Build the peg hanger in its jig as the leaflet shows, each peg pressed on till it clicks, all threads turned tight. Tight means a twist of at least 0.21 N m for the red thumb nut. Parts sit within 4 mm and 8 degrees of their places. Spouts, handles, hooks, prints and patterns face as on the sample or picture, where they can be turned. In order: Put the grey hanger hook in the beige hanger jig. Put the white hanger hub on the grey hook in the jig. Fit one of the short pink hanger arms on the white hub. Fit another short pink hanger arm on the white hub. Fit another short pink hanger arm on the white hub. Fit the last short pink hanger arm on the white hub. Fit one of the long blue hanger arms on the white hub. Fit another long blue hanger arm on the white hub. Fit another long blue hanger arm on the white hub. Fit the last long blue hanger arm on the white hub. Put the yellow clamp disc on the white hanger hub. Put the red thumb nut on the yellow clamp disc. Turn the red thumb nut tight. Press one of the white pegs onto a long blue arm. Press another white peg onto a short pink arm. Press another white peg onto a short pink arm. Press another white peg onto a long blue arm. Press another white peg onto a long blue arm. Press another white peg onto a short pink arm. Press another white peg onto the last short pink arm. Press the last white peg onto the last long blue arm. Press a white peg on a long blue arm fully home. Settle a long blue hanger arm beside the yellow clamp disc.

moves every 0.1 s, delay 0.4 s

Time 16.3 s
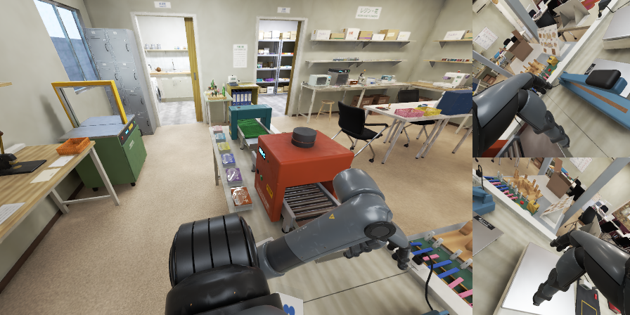C532 R618620194500600500597500523096t517487622i529606623m506607625r482607621e533625150 L585609312500600500401500512096t517513622i529394623m506393625r482393621e501625311 E577532

E355521
E345523
E346523
E357521
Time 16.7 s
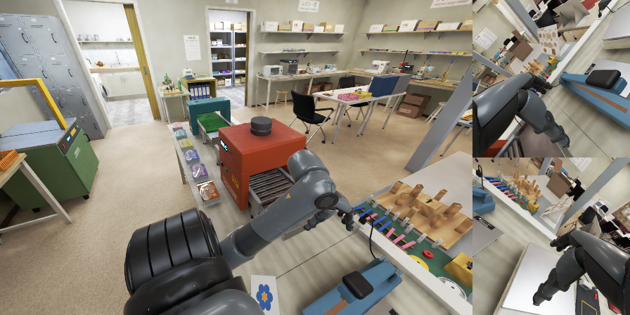C534 R622619228500600500587500549096t517487622i529606623m506607625r482607621e554624163 L558608333500600500401500484096t517513622i529394623m506393625r482393621e478624308 E561534

E378518
E406514
E441509
hold
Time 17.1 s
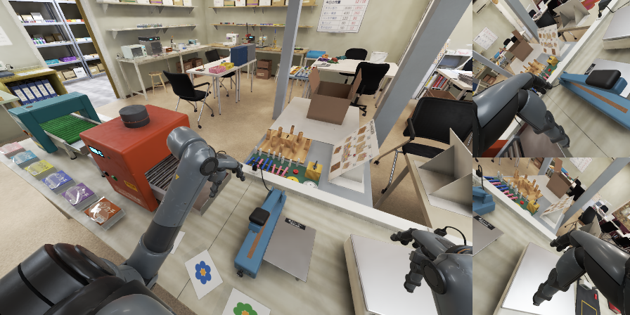C540 R597617304500600500540500592096t517487622i529606623m506607625r482607621e582622210 L483606348500600500431500428096t517513622i529394623m506393625r482393621e434622280 E524540

hold
hold
hold
hold
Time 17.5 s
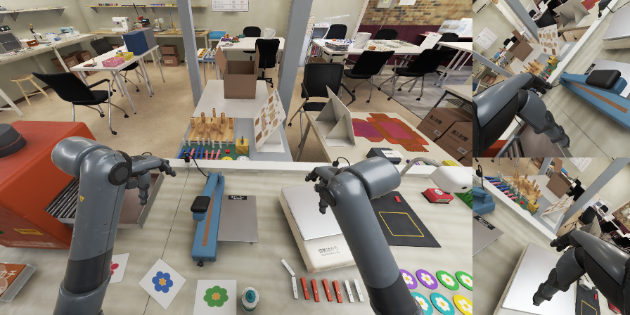C543 R562616336500600500502500600096t517487622i529606623m506607625r482607621e583620244 L439604334500600500464500407096t517513622i529394623m506393625r482393621e420621252 E501543

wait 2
B497500507
B492500523
R499499499 B486499542
L498499497 B481499557
